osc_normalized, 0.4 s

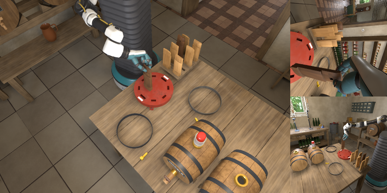R 493 -577 1046, 68 -18 -71, 26 97 0, 8, tips 15 36 124, 23 59 125, 6 59 125, -10 43 56, -22 42 51. Base. Camera 874 -1169 1909, -30 43 -85, 87 50 -5

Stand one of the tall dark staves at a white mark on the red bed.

[-0.084, -0.134, -0.239, -0.017, -0.014, -0.029, 1.00, 0.000, 0.000, 0.000, 0.000, 0.000, 0.000, 0.000, 0.000, 0.000, 0.000, 0.000, 0.000, 0.000, 0.000, 0.000, 0.000, 0.000, 0.000]
